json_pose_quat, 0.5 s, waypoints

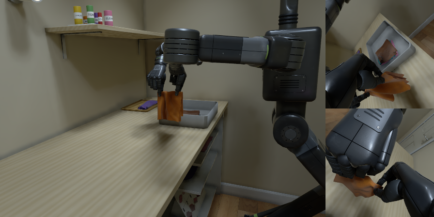R 526 33 992, 0 0 -100, -2 100 0, 0, tips 15 36 125, 17 52 126, 7 45 63, -10 43 56, -22 42 51. L 439 29 1000, 21 0 -98, -2 100 0, 0, tips 14 -44 125, 16 -59 126, 7 -45 63, -10 -43 56, -22 -42 51. Base. Camera 77 1053 1191, 38 -89 -24, -92 -39 -2
{"right": {"position": [0.526, 0.033, 0.992], "rotation": [0.001, 0.012, -1.000, 0.001], "gripper": 0.000, "thumb": [0.015, 0.036, 0.125], "index": [0.017, 0.052, 0.126], "middle": [0.007, 0.045, 0.063], "ring": [-0.010, 0.043, 0.056], "little": [-0.022, 0.042, 0.051]}, "left": {"position": [0.439, 0.029, 1.000], "rotation": [0.105, -0.011, 0.994, -0.001], "gripper": 0.000, "thumb": [0.014, -0.044, 0.125], "index": [0.016, -0.059, 0.126], "middle": [0.007, -0.045, 0.063], "ring": [-0.010, -0.043, 0.056], "little": [-0.022, -0.042, 0.051]}, "base": [0.000, 0.000, 0.000]}

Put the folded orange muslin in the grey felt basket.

{"right": {"position": [0.522, -0.118, 0.970], "thumb": [0.018, 0.066, 0.111], "index": [0.023, 0.022, 0.110], "little": [-0.021, 0.041, 0.051]}, "left": {"position": [0.434, -0.125, 0.977], "rotation": [0.104, -0.012, 0.994, 0.000], "thumb": [0.018, -0.071, 0.113], "index": [0.021, -0.033, 0.114], "little": [-0.021, -0.041, 0.051]}}
